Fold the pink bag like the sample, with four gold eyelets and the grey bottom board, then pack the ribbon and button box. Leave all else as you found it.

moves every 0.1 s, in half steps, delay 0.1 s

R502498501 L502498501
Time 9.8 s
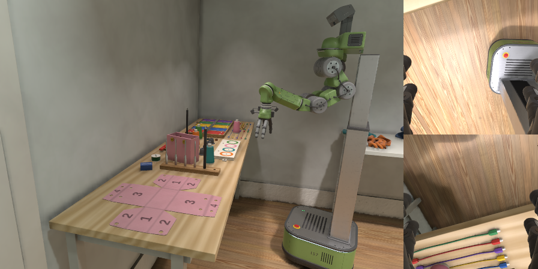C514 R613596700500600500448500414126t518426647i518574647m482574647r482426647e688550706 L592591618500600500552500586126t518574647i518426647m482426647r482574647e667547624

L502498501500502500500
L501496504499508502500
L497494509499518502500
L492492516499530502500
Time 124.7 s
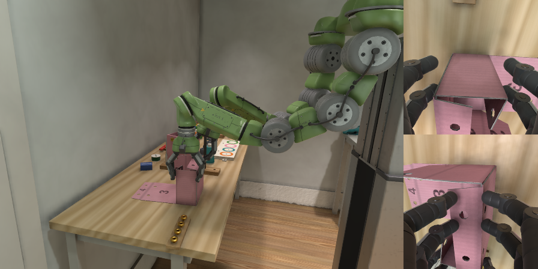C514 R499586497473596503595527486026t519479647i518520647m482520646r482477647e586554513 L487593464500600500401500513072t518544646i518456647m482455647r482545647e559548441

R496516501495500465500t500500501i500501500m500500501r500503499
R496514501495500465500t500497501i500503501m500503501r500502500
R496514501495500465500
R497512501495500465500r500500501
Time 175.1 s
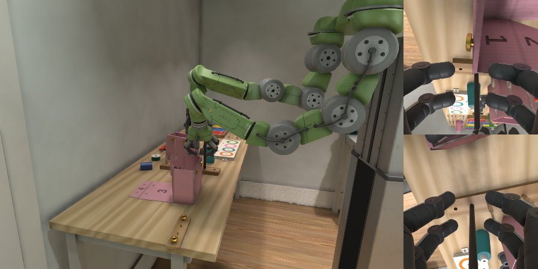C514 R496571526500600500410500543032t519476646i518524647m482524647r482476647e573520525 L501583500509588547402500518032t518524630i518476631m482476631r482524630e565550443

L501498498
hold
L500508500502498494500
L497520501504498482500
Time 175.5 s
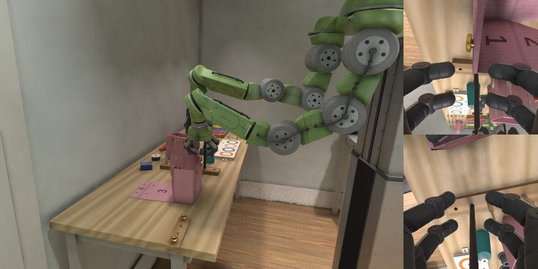C514 R496571526500600500410500543032t519476646i518524647m482524647r482476647e573520525 L501583500509588547402500518032t518524630i518476631m482476631r482524630e565550443

L497530501506496475500
L497532501506496475500
L498532499506498477500
L498530499506498477500
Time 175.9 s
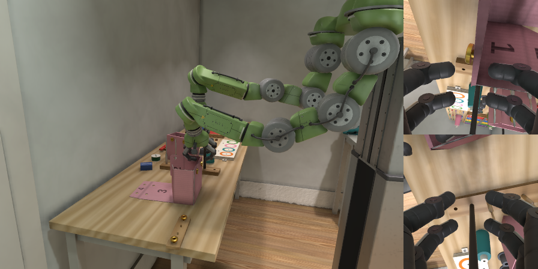C514 R496571526500600500409500543032t519476646i518524647m482524647r482476647e573520525 L501589501521584550402515516032t518524630i518476631m482476631r482524630e560548443

L501522498506498483500
L503510499
hold
hold
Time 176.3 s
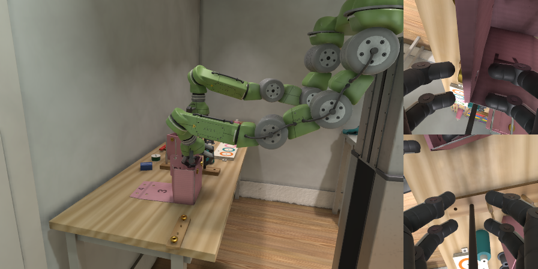C514 R496571526500600500409500542032t519476646i518524647m482524647r482476647e573520525 L500594500531579553405526516032t518524630i518476631m482476631r482524630e555546443

hold
hold
Lt500497500i500503500m500503500r500498500
Lt500495500i500505500m500505500r500495500
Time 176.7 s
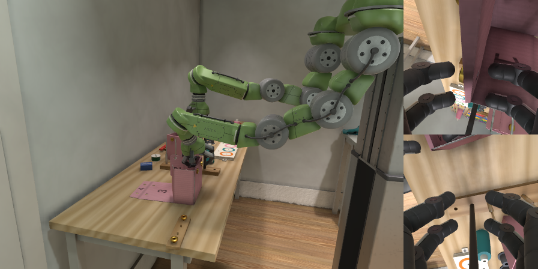C514 R496571526500600500409500542032t519476646i518524647m482524647r482476647e573520525 L501594501530579553405526516032t518524630i518476631m482476631r482524630e555546443

Li500505500m500505500
Lt500497500i500505500m500505500r500495500
Lt500498500i500505500m500505500r500495500
Lt500498500i500505500m500505500r500495500
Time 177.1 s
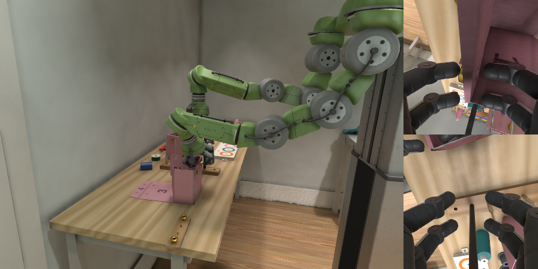C514 R496571526500600500409500542032t519476646i518524647m482524647r482476647e573520525 L500594501530579553405526516021t518519631i518482631m482481631r482519630e555546443

Lt500497500i500505500m500505500r500495500
Lt500496500i500505500m500505500r500495500
Lt500496500i500505500m500505500r500495500
Lt500496500i500505500m500505500r500495500
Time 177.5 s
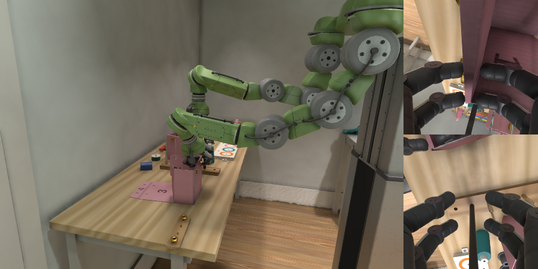C514 R496571526500600500409500542032t519476646i518524647m482524647r482476647e573520525 L500594501530579553405526516012t518516631i518488631m482487631r482513630e555546443

Lt500501499i500500499m500500499r500495500
Lt500501499r500495500
Lt500498499i500502499m500502499r500499500
Lt500487493i500518489m500519489r500485490
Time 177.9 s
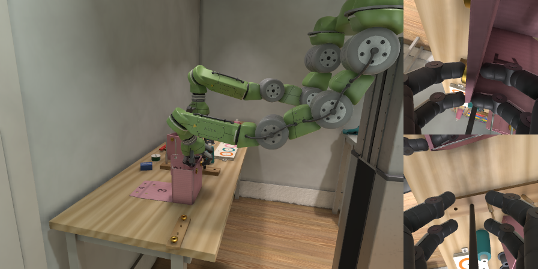C514 R496571526500600500409500542032t519476646i518524647m482524647r482476647e573520525 L501594501530579553405526516013t518516631i518488631m482487631r482508631e555546443

Lt500478485i500531475m500532475r500473476
Lt500473477i500537462m500537462r500466463
Lt500474478i500535464m500536464
Lt500475479i500536464m500536465r500465465
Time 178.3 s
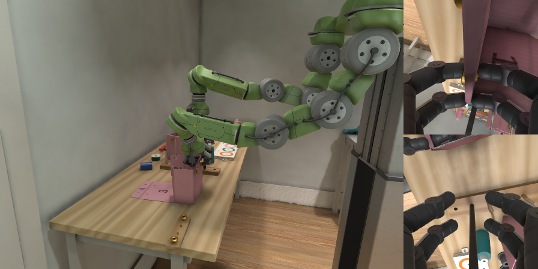C514 R496571526500600500409500543032t519476646i518524647m482524647r482476647e573520525 L500594501530579553405525516007t518513630i518490630m482490630r482509630e555546443

hold
Li500536463
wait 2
R502498501500514500500 Lt500487491i500523484m500522485r500478485
R502498501500528500500 Lt501500500i500501500m500501500r500499500
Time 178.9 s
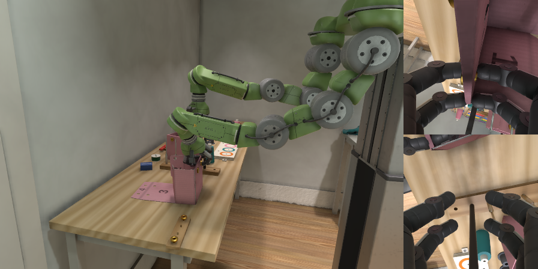C514 R496571526500600500409500542032t519476646i518524647m482524647r482476647e573520525 L500594501530579553404525516006t518512630i518490631m482490630r482509630e556546443

R502498501500534500500e495500503 Lt500501500i500500501m500500501r500500501
R499498502500536500500 Lt500501499i500499500m500499500r500501500
R499498502499536502500e495502503 Lt500501499i500498500m500499499r500502500
R502498501499536502500 L503496499t500502499i500498499m500498499r500503499
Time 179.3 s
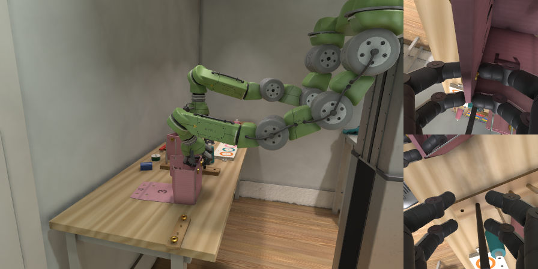C514 R496571526500600500422500562032t519476646i518524647m482524647r482476647e573520525 L501594500530579553405526516010t519514631i518489632m482488632r482509630e555546443

R504500501500534500500 L504484499497500509500t500507499i500491499m500492499r500510500
R502496501500534500500e493502502 L504470499496502520500t500513501i500487499m500488500r500513500e510502501
R502498501500534500500 L506464500494502523500t500508501i500490500m500490500
R502498501500536500500e493502502 L506464500494502525500t500503500m500495500
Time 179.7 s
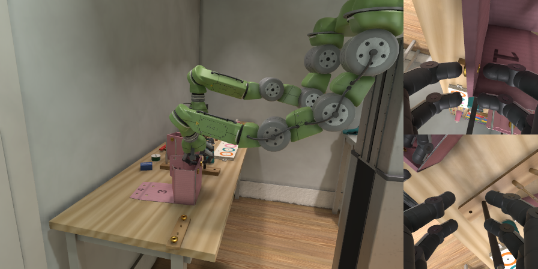C514 R495571527500600500440500580032t519476646i518524647m482524647r482476647e573519525 L500591500525582552403520516025t519522630i518481631m482481630r482517630e558547443

R502500501500536500500 L506466502494502525500t500499500
R500498500500532500500 L504468501494500523500
R500498500500520500500 L502478501497500516500t500499500
hold
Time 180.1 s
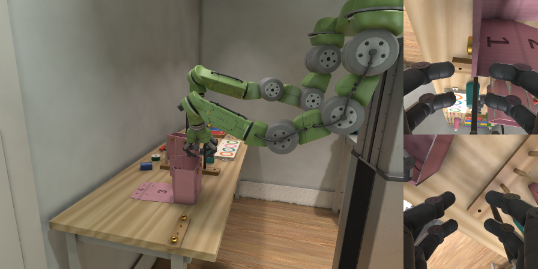C514 R495571527500600500460500591032t519476646i518524647m482524647r482476647e572519525 L501585501512587548401504516033t519525630i518476631m482476631r482523630e564550443

hold
hold
hold
hold
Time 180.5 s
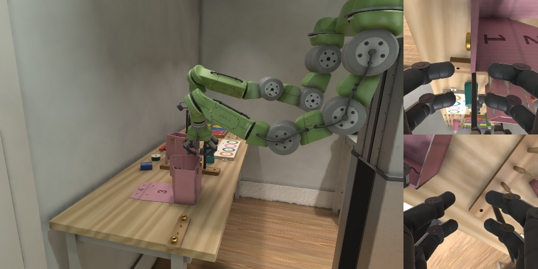C514 R495571527500600500465500594032t519476646i518524647m482524647r482476647e572519525 L500583501508588548401500516032t519524630i518476631m482476631r482523630e565550443

R505500497
hold
L503498499
hold
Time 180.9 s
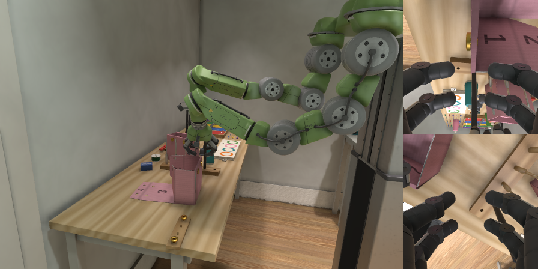C514 R495571527500600500465500594032t519476646i518524647m482524647r482476647e572519525 L501583501508588548401500516032t519524630i518476631m482476631r482523630e565550443

R502498501
L504498495e503490499
L508498477496496505500
L511498453494490511500
L516500427493486515500
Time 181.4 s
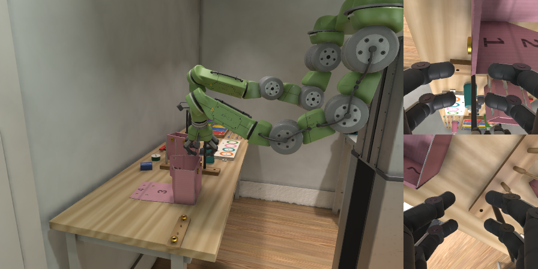C514 R495571527500600500465500594032t519476646i518524647m482524647r482476647e572518525 L501583497505589546401498514032t519524630i518476631m482476631r482524630e566549442

R502496494499502502500 L517496411490484518500
R499500477499508502500 L517496403487482521500
R494504456500516500500e487508483 L518496401487480521500e533512482
R488508433500524500500 L518498401489480522500
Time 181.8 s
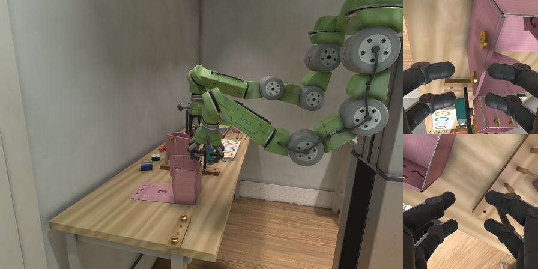C514 R495572524500600500469500595032t519476646i518524647m482524647r482476647e572518524 L504583479487591539401485502032t519524630i518476631m482476631r482524630e578555435

R483510417500530500500 L518498401489482522500
R482508408502532501500 L520498401489482522500
R483508406500532500500 L518498401487480521500
R483510406499532502500 L519498403487480521500
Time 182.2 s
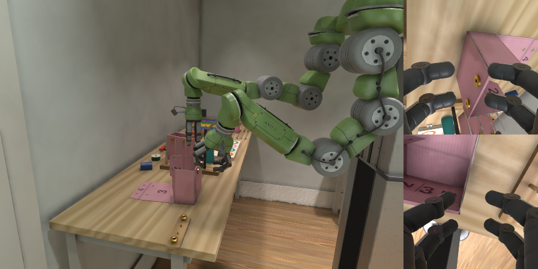C514 R491574506500600501490499599032t519476646i518524647m482524647r482476647e568517517 L506582457468590529405469491032t519524630i518476631m482476631r482524630e593560429

R484510408499532502500 L517498403487480521500
R488512410499526502500 L517498403487480521500
R490514408499518502500 L518498407487482521500
R497518408499510502500 L515498423490484518500
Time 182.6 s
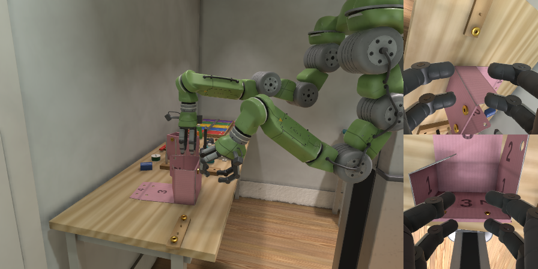C514 R487577487500600501511499599032t519476646i518524647m482524647r482476647e562513508 L509582436451586516413454481032t519524630i518476631m482476631r482524630e606564426

R500518411 L511498442492488512500
R501516427 L506498468494494506500
R501510446 L503500491497498503500
R502506473
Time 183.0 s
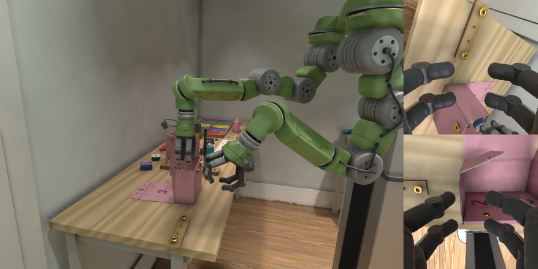C514 R486581469500600501514499599032t519476646i518524647m482524647r482476647e558511498 L510582425444582508419447477032t519524630i518476631m482476631r482524630e614565427

hold
hold
hold
L504498501
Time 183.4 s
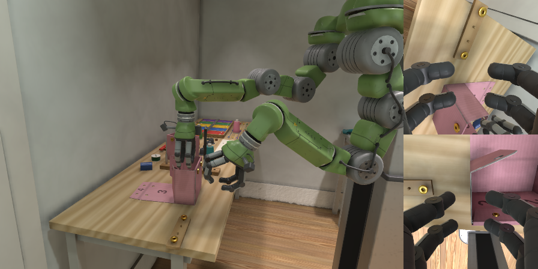C514 R486581467500600501514499599032t519476646i518524647m482524647r482476647e558511496 L510582425443582508419446477032t519524630i518476631m482476631r482524630e615565427

hold
hold
R501496503
L503498503
hold
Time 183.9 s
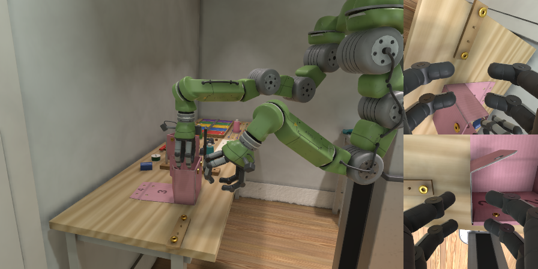C514 R486581467500600500514500599032t519476646i518524647m482524647r482476647e558510496 L510582425443582508419446477032t519524630i518476631m482476631r482524630e615565427

R503500503
hold
Lt500502502i500498502m500498502r500502502
Lt500512510i500488510m500487510r500513510
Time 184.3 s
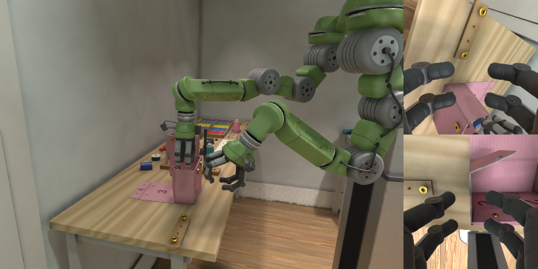C514 R486581467500600500514500599032t519476646i518524647m482524647r482476647e557510496 L511581425443582508419446477032t519524630i518476631m482476631r482524630e615565427

Lt500527516i500470516m500469517r500531517
Lt500542513i500462513m500462514r500538514
Lt500534506i500467506m500467506r500533506
Lt500523500i500477500m500478500r500522500
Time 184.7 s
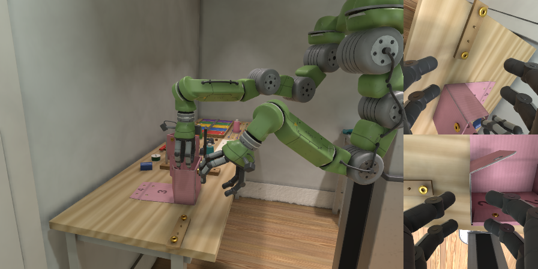C514 R486581467500600500514500599032t519476646i518524647m482524647r482476647e557510496 L510582425443582508419446477087t519551647i518449647m482448647r482552647e615565427

hold
hold
hold
R501516503498502499500e496516501 Le498498499
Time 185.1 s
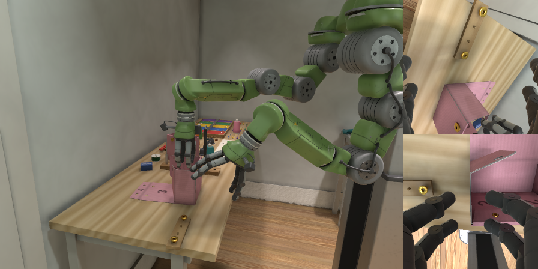C514 R486581467500600500514500599032t519476646i518524647m482524647r482476647e557510496 L510581425443582508419446477126t519574647i518426647m482426647r482574647e615565427

R499534504e494532500 Le498496499
R499546504e494540500 Le498496499
R499540504e496536501 Le498496499
R501526503e497522501
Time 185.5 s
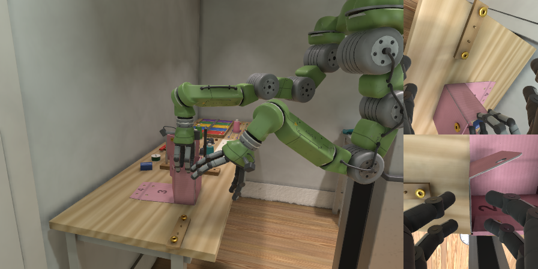C514 R486587467500600500514500599032t519476646i518524647m482524647r482476647e557516497 L510581425443582508419446477126t519574647i518426647m482426647r482574647e615564427

Re498506499
hold
hold
hold
